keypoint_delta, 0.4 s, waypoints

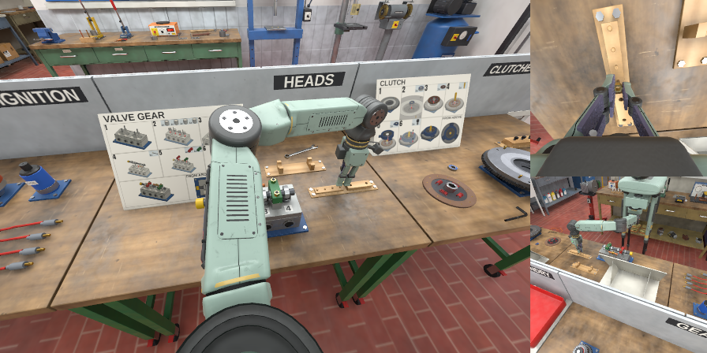R 265 490 493, 0 100 0, -2 0 100, 11. Base. Head -10 44. Camera 544, 0 69 72, 100 0 0

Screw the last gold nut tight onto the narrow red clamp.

R440430470513500516487500484 B500500500 E501500
